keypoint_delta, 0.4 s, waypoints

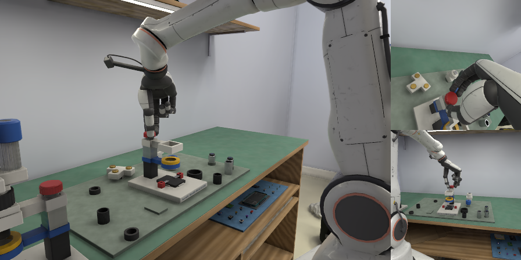R -135 182 836, 1 100 -1, -9 1 100, 32, tips 21 39 177, 34 93 178, 9 91 178, -14 57 94, -30 56 85. Base. Camera 359, 0 21 98, 100 -1 0

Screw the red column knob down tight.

R500500500498501519502500481t501512497i499495498m500497498r500500495l501501494 B500500500
